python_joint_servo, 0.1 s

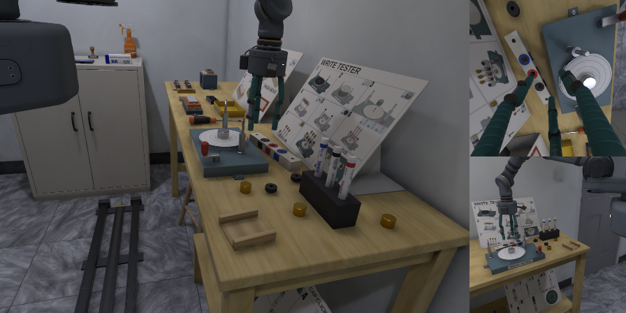R joints 1 5 63 76 -13 49 -98, 662 -43 95, -1 0 -100, -98 18 1, 66. Torso joints 883. Base. Camera -30 -422 348, 76 50 -42, 58 -82 6
arm.servo_j([0.011, 0.081, 1.092, 1.331, -0.221, 0.852, -1.704])
arm.gripper.move(0.066)
torso.move(0.883)
base.move(0.000, 0.000, 0.000)

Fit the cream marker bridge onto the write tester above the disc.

arm.servo_j([0.038, 0.111, 1.242, 1.096, -0.252, 0.944, -1.531])
